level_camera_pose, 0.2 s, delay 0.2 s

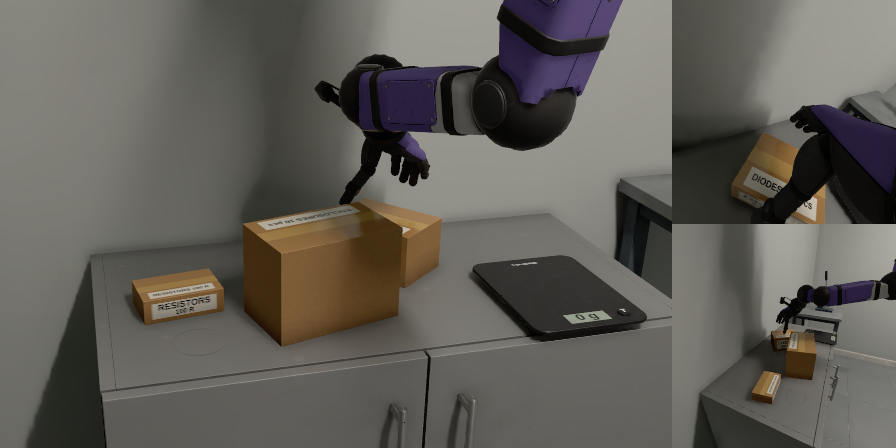R 64 439 1247, -25 95 18, 58 0 81, 93, tips 15 -24 115, 21 118 110, 4 119 114, -13 119 111, -29 114 88. Camera 559, 1 37 93, 100 -2 0
R516610562475595518558500581093t500500500i500500500m500500500r500500500l500500500

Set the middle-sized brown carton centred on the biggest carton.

R518610561475595518558500581093
